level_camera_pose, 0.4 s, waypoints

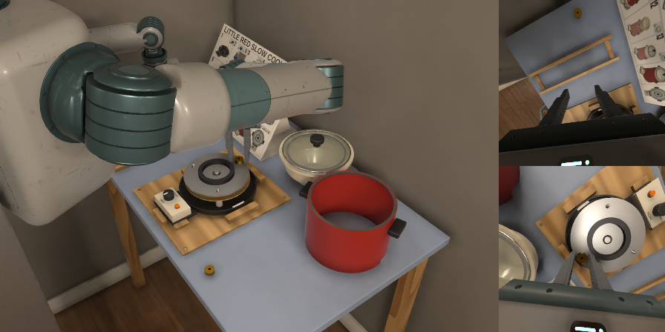R -47 867 1083, 0 100 0, -99 0 14, 34. L -272 813 1224, 0 100 0, 95 0 32, 64. Base. Camera 961, -1 64 77, 100 2 0
R488717521500600500401500514034 L432703556500600500595500532064 B500500500

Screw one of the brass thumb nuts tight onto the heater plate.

R488717521500600500440500420034
